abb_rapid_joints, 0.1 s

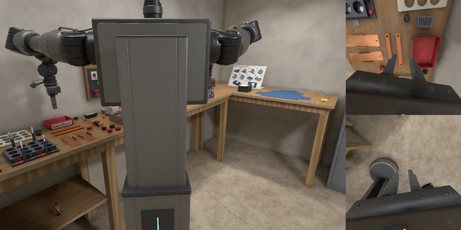R joints 106 39 -118 109 -69 6 -44, 501 -291 1032, 0 0 -100, 38 -92 0, 27. L joints 102 60 -122 69 -72 14 40, 510 596 1005, -1 -1 -100, 86 50 -1, 37. Torso joints 838. Base. Camera -713 -12 1321, 95 -7 -30, -7 -100 0
T_ROB_R: MoveAbsJ [105.9,38.6,-117.8,108.6,-69.3,6.3,-44.3], vmax, fine, tool0;
T_ROB_R: g_MoveTo 26.8;
T_ROB_L: MoveAbsJ [102.1,59.6,-121.9,69.4,-72.2,13.6,40.3], vmax, fine, tool0;
T_ROB_L: g_MoveTo 36.7;
Set_torso [838.3];
Set_base [0.0,0.0,0.0];

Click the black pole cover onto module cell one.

T_ROB_R: MoveAbsJ [105.9,38.6,-117.9,108.5,-69.3,6.3,-44.5], vmax, fine, tool0;
T_ROB_L: MoveAbsJ [98.0,64.3,-122.9,67.0,-67.5,13.2,34.8], vmax, fine, tool0;
